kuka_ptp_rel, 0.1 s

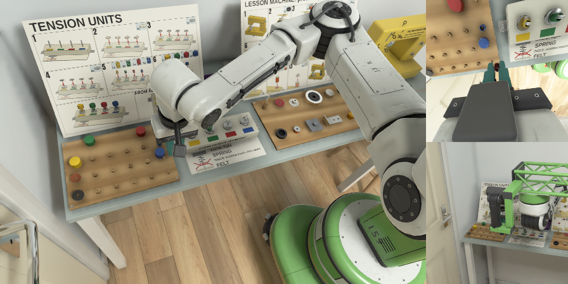R joints 102 91 -99 127 85 -82 113, 630 -325 87, 1 0 -100, -100 -5 -1, 12. Torso joints 366. Base. Camera 722 42 704, -26 -49 -83, -95 30 12

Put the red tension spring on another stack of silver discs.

PTP_REL {A1 3.41, A2 0.20, A3 -0.39, A4 1.13, A5 -0.23, A6 0.34, A7 -2.27}
GRIP(9.0)
SET_torso({t1 2.5})
